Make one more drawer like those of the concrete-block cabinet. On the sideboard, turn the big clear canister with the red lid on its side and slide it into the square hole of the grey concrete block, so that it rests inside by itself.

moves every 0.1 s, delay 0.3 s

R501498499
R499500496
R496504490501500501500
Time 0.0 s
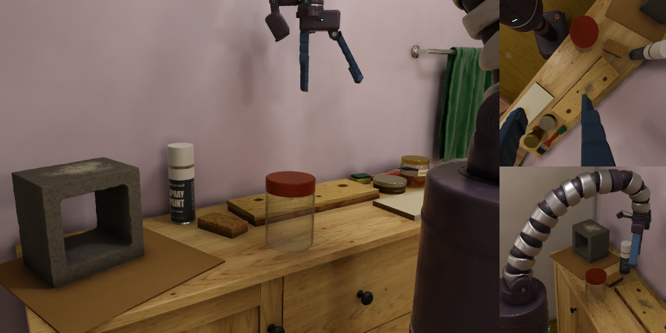C514 R536519524500600500400500510116e564423476

R490509481503499502500
R484514471505498502500
R480517465506498503500
R479520462505497503500
R478520462506497504500
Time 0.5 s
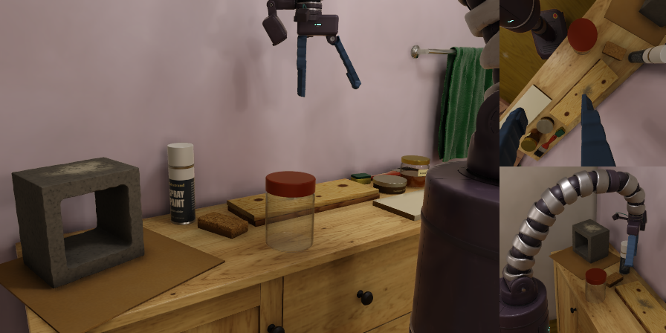C514 R533522518499600503400498509116e564422472

R478522461506497504500
R479521462506497504500
R478522462506497505500
R479523463507497505500
R478523463508496505500
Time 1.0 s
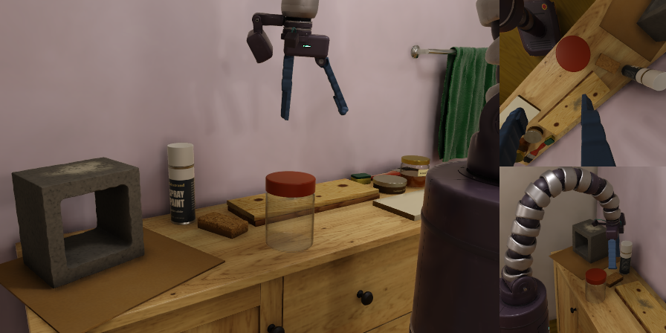C514 R521535498493599514400492503116e558421454

R480522466508496505500
R483521470508496505500
R487516478506497505500
R492510485504498504500
R496504492
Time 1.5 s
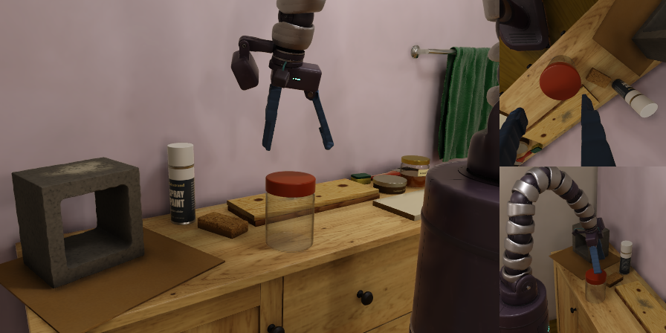C514 R510548480484595528401485495116e549426434

hold
R500499499500499500500
hold
hold
R501499499
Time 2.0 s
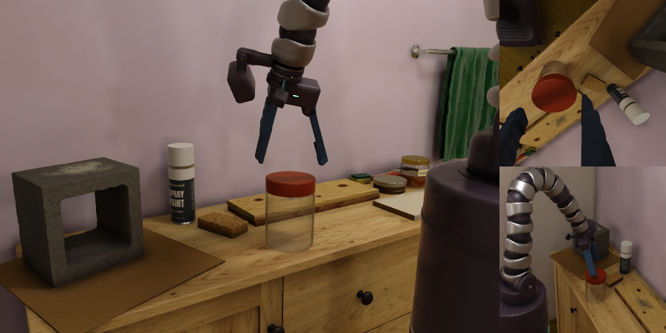C514 R507552475479592533402481492116e545430425

hold
R502498498
hold
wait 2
R501504501
R502511503
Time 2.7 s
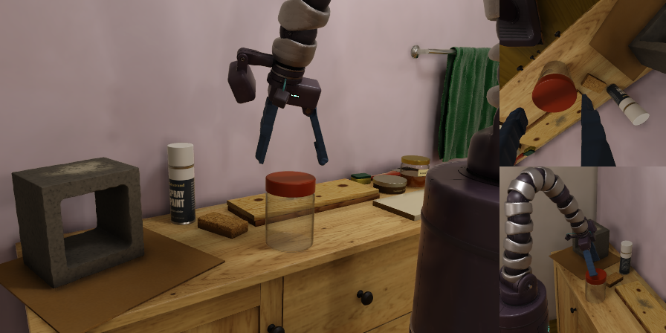C514 R507552474479592533402481491116e545430425

R502518503
R502522502500500501500
R502520500
R501516500
R501511499
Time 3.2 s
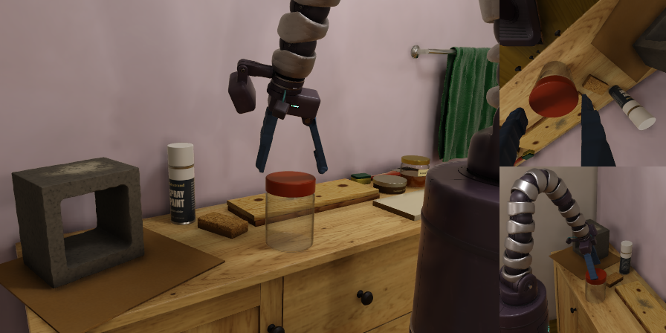C514 R507559475479592532402481491116e542433427

R501506499
R501501499
hold
R501498499500500500491
hold
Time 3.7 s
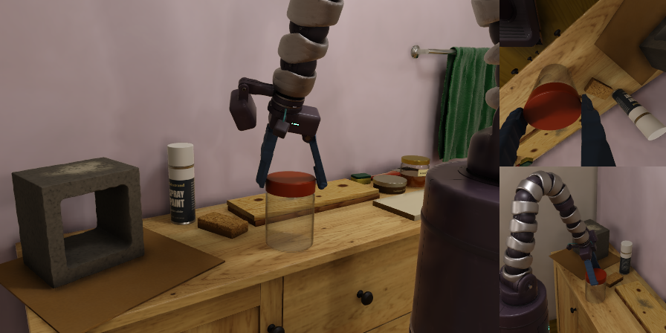C514 R507567476479592532402481491116e538439430

hold
hold
R500498500500500501494
hold
hold
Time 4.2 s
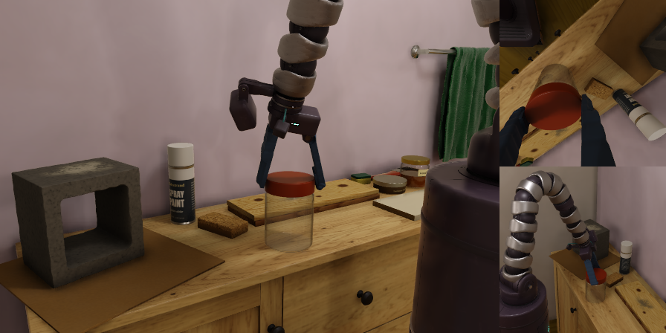C514 R507566476479592532402481491112e538439430

hold
hold
R501498499500500500500
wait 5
R500498499
hold
hold
R501497499
R501491499e501496493
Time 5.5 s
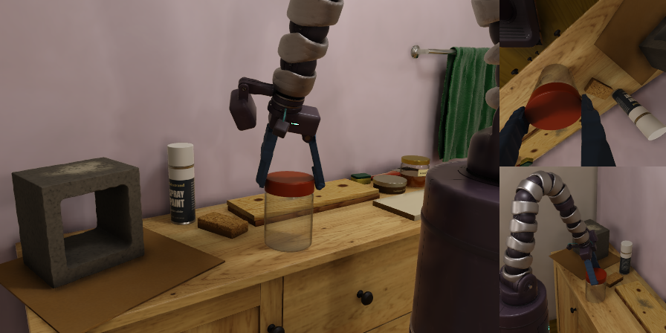C514 R507566476479592532402481491112e538439431

R500482499e505490489
R498468497500501502500e511481482
R495457495500503504500e516476476
R488457492500507508500
R481463487500510512500
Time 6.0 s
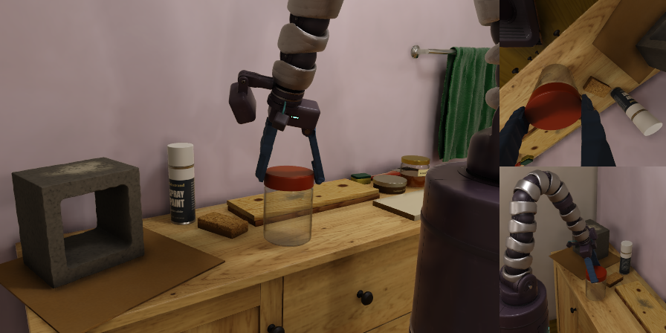C514 R507561476479592532402480492112e539437428

R475474485501511513500
R472482484500511514500
R470489481500511514500
R469492478501511515500
R470494476501511514500
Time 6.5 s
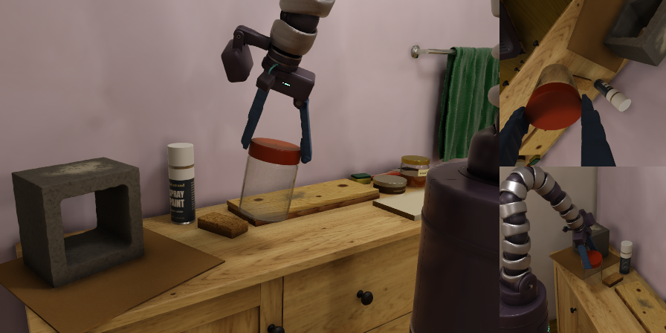C514 R498543470467587537408462507112e547428415

R472495474501511514500
R474497471502511514500
R478498470502511513500
R482500469502511513500
R484500469502511513500e495534437
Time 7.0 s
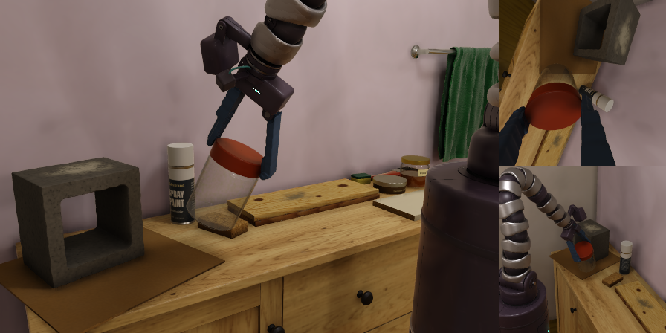C514 R479540456453574549427436526112e541434394

R486500469502511513500e499534442
R488502468502511514500e497526455
R493504471503511514500e493519468
R498504475503510514500e494521470
R499506476503510514500e493526469
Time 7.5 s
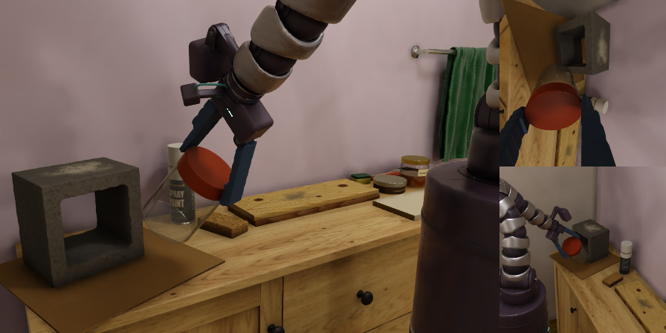C514 R471541442448560561450421535112e540447368

R498506476504510515500e490528469
R498509478503509515500
R498510480503508515500
R499512483504507514500
R498515484504508515500
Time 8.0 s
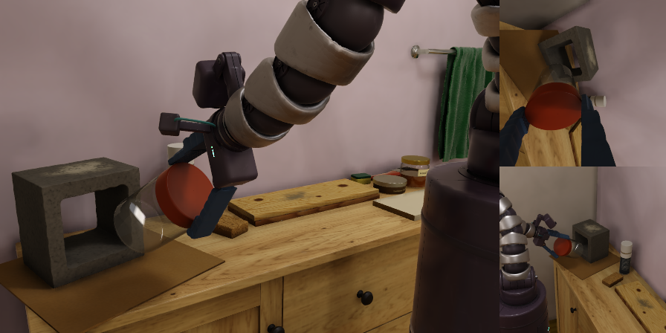C514 R468544428447540575481409536112e535460351

R496517486504508516500
R495518489503507516500
R495520492504506516500
R493520494504505515500
R493519496504505514500
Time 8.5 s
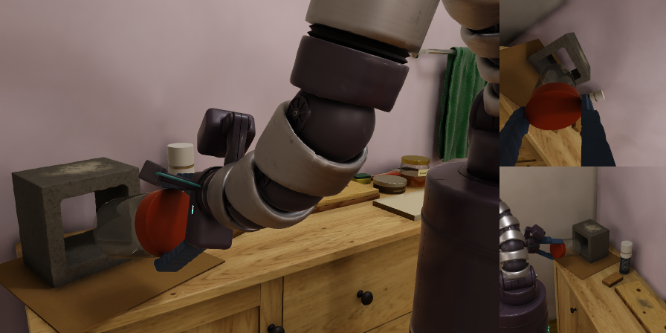C514 R467552419451519585514405529112e527481338

R493515497503504511500
R494510498502503509500
R497506500501501505500
R500501501500500502500
hold
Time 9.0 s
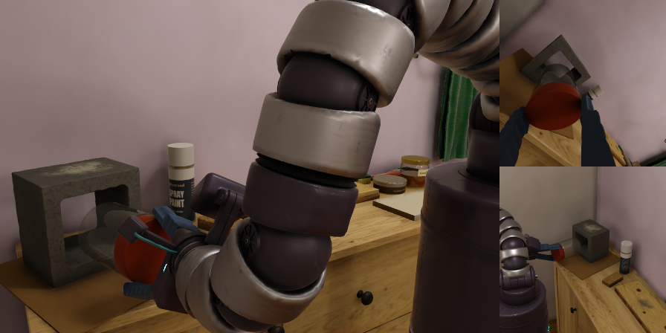C514 R463563415459501591541411519112e516506335

hold
hold
hold
R501498501
R501498502
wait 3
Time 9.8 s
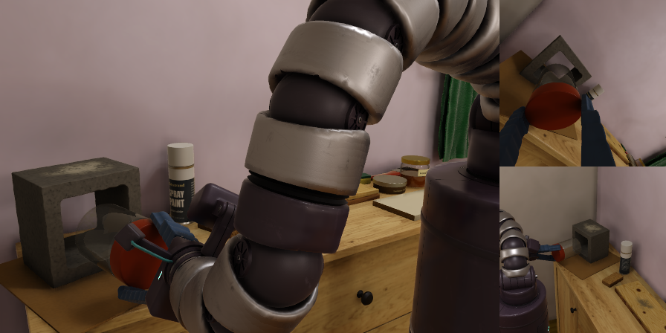C514 R462564415459500591543412519112e514510336

R498499504501501501500
R495499510
R488499517501501501500
R482498522501501502500
R478498524
R477498525
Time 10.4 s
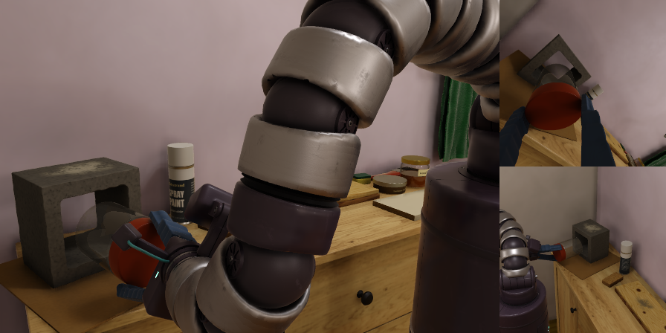C514 R461564417461498592544412517112e512511338

R477497525
R477498525
R477499524
R477500523
R481501520
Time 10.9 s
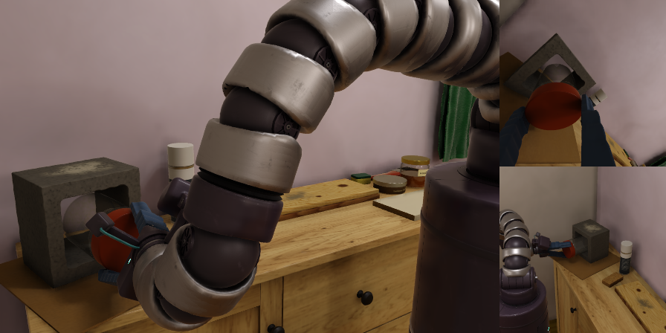C514 R449564429462497593545412516112e502513351

R485503515
R491503509
R495502506500499500510
hold
hold
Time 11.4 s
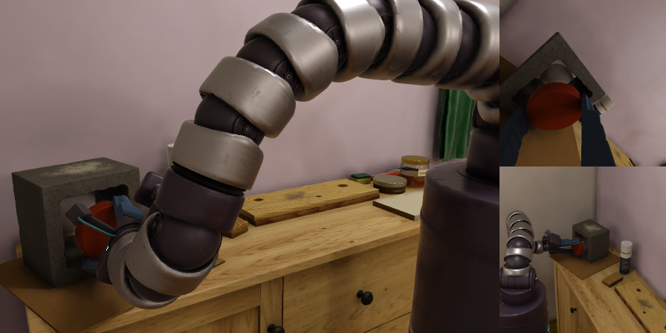C514 R438565440462497592545412516112e495516363

hold
R501499499
R505499496
R509499492
R513498489
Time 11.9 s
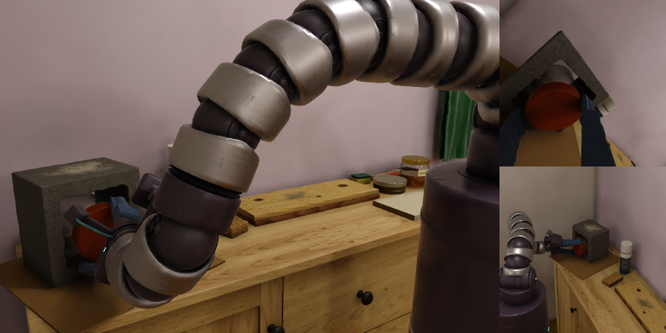C514 R436566442461497592545412516116e494517364

R516497488
R519495492
R521491499
R522487508
R519484514500502500500
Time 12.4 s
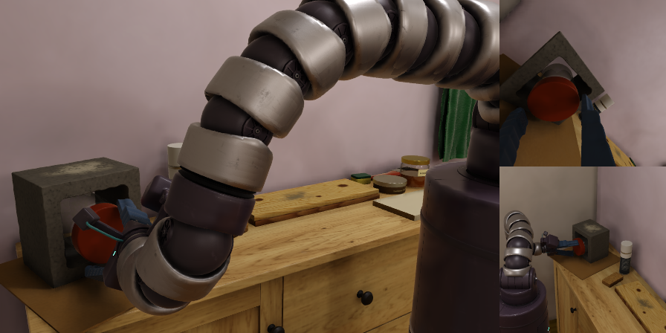C514 R442566437460497592545412517116e497516359

R512486517
R506489517
R499493516
R492495515
R489497514
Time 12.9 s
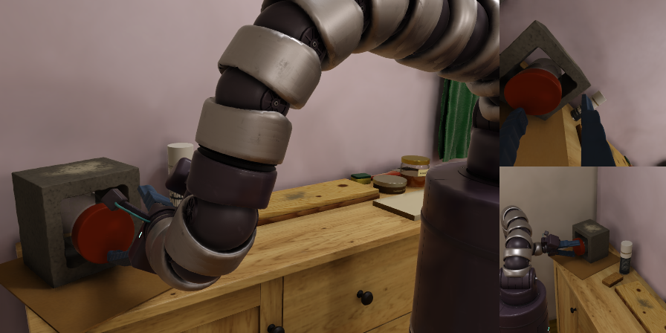C514 R450560443461497592545412516116e501509358

R489498513
R491498511
R494498507
R497499504
hold
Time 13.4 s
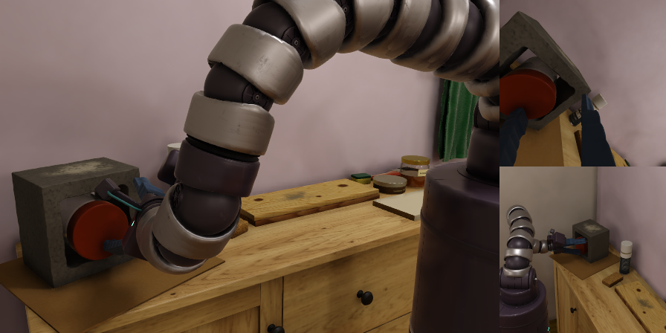C514 R445559450462497593545412516116e497508366

hold
R501498500
hold
hold
hold
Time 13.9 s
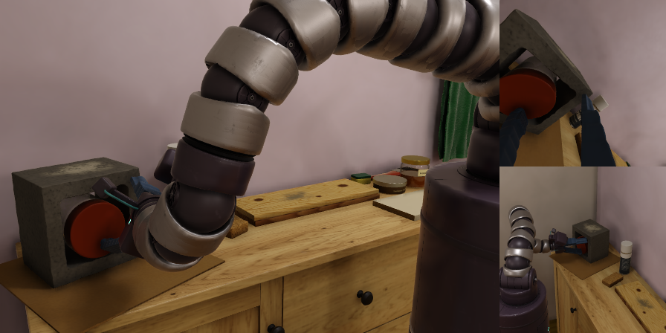C514 R444559451462497592545412516116e496508368

hold
hold
hold
R505498496
R510498491
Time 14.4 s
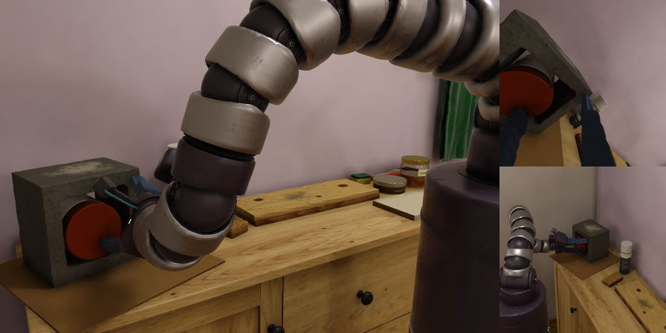C514 R444559451462497592545412516116e496508368

R518495483
R525493477
R527489474
R525486475
R519487482
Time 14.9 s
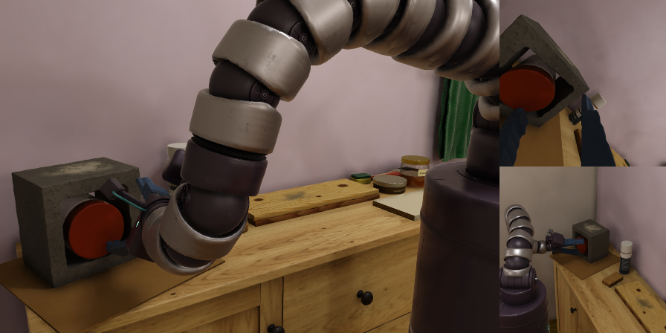C514 R449558446461497592545412516116e499507363

R513491489500501500500
R506495496
R502496499
hold
hold
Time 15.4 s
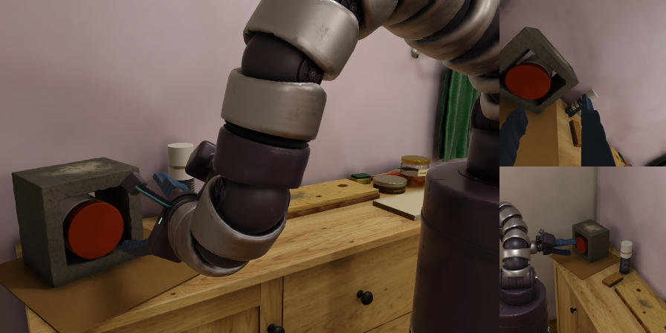C514 R459553437461497592545412517116e508501350

hold
hold
hold
hold
hold
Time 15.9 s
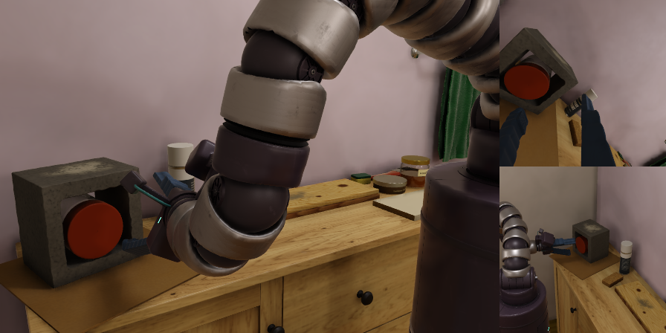C514 R459552437462497592545412516116e508501350

hold
hold
hold
hold
hold
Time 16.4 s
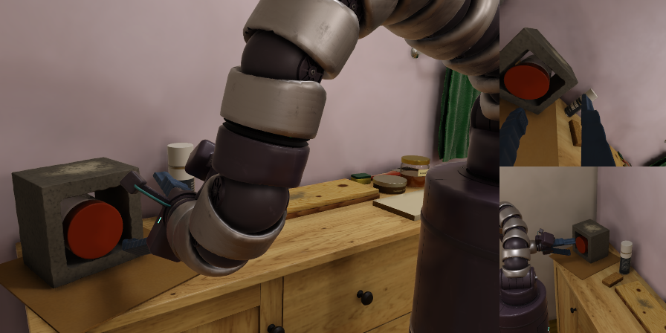C514 R459552437462497592545412516116e508501350

hold
hold
hold
hold
hold
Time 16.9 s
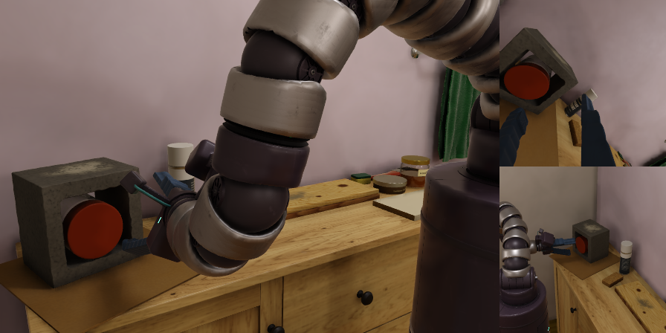C514 R459552437462497592545412516116e508501350

done
